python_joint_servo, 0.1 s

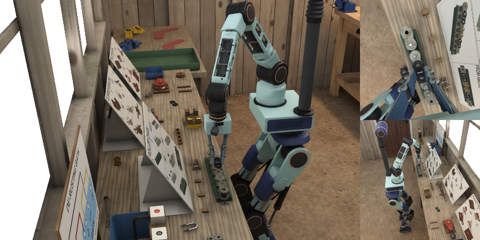R joints -29 31 26 105 -18 48 -23, 342 361 111, 0 -1 -100, 100 -5 0, 24. Torso joints 377. Base. Camera 599 1734 1007, -8 -88 -46, -99 10 -3
arm.servo_j([-0.498, 0.547, 0.462, 1.837, -0.321, 0.838, -0.400])
arm.gripper.move(0.024)
torso.move(0.377)
base.move(0.000, 0.000, 0.000)

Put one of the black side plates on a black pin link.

arm.servo_j([-0.580, 0.632, 0.461, 1.720, -0.349, 0.868, -0.372])
arm.gripper.move(0.015)
